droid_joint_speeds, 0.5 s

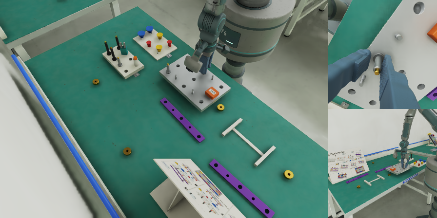R joints -14 38 133 -1 9 84, 401 94 892, 0 0 -100, 93 36 0, 22. Torso joints 281. Base. Camera 942 549 1652, -31 -45 -84, -79 61 -3

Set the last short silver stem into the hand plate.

[0.00, -0.13, 0.02, 0.01, 0.11, -0.01, 0.76, 0.000, 0.000, 0.000, 0.000]
